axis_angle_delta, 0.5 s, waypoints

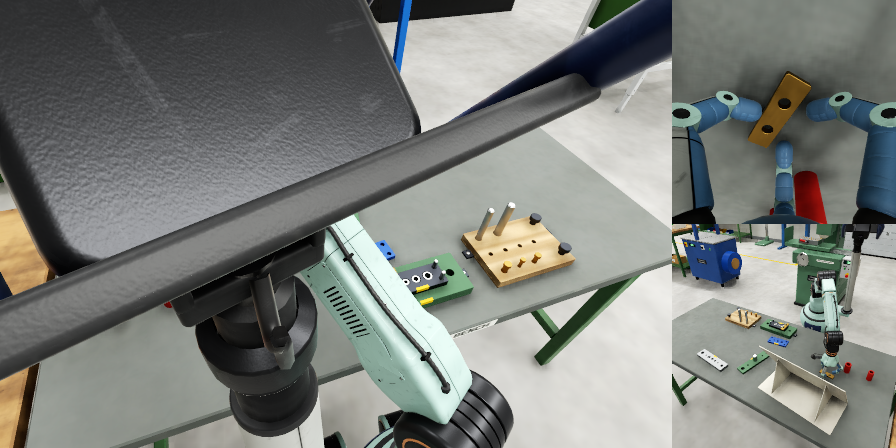R 507 297 7, 0 1 -100, -99 12 0, 45, tips 0 -31 133, 27 15 133, -27 16 133. Base. Camera -119 211 759, 64 -25 -73, -33 -94 3

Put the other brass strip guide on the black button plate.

position: 0.0 0.0 -0.7; rotation: 0.07 -0.16 -0.98 0.2; gripper: 3.5; thumb: 0.0 0.5 0.0; index: -0.6 -0.3 0.0; middle: 0.5 -0.3 0.0
base: 0.0 0.0 0.0
